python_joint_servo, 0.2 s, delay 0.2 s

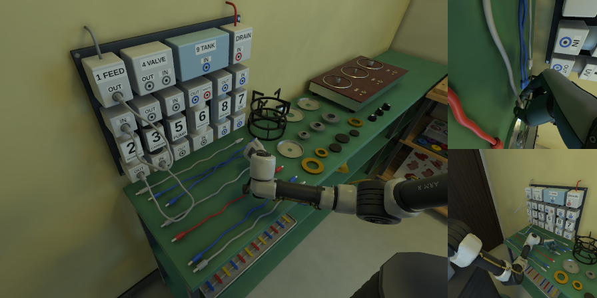R joints 8 25 74 -36 -73 24, 380 -581 825, -45 -64 -62, 82 -57 0, 4, tips 15 33 124, 16 59 125, 7 44 66, -10 41 58, -21 41 53. Torso joints 374. Base. Camera 388 119 1481, 15 -73 -67, -98 -21 1
arm.servo_j([0.137, 0.443, 1.299, -0.628, -1.274, 0.424])
arm.gripper.move(0.004)
arm.move_thumb(0.015, 0.033, 0.124)
arm.move_index(0.016, 0.059, 0.125)
arm.move_middle(0.007, 0.044, 0.066)
arm.move_ring(-0.010, 0.041, 0.058)
arm.move_little(-0.021, 0.041, 0.053)
torso.move(0.374)
base.move(0.000, 0.000, 0.000)

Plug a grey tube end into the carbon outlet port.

arm.servo_j([0.114, 0.556, 1.531, -0.536, -1.462, 0.224])
arm.gripper.move(0.000)
arm.move_thumb(0.016, 0.043, 0.121)
arm.move_index(0.018, 0.049, 0.122)
arm.move_middle(0.007, 0.045, 0.063)
arm.move_ring(-0.010, 0.042, 0.057)
arm.move_little(-0.021, 0.041, 0.051)
